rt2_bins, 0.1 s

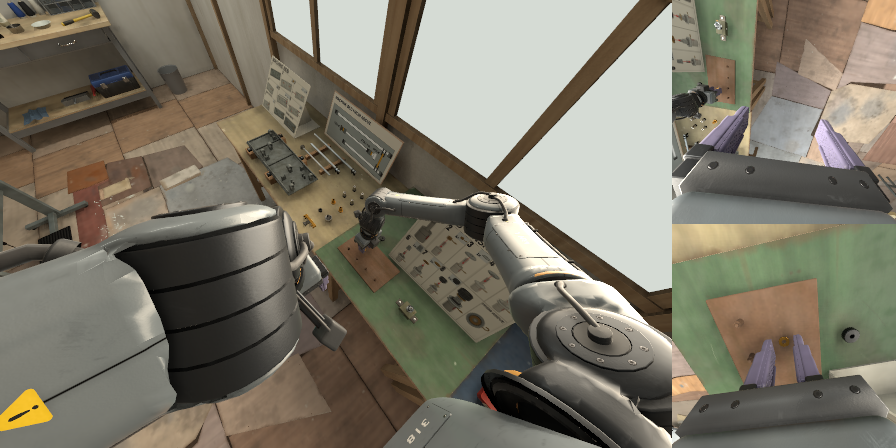R 451 -367 35, 0 0 -100, 1 -100 0, 28. L 319 -31 490, 0 0 -100, 0 100 0, 94. Base. Camera 214 -40 879, 41 -30 -86, -60 -80 0

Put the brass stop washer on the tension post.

0 128 128 126 128 128 128 199 128 128 128 128 128 128 0 128 128 128
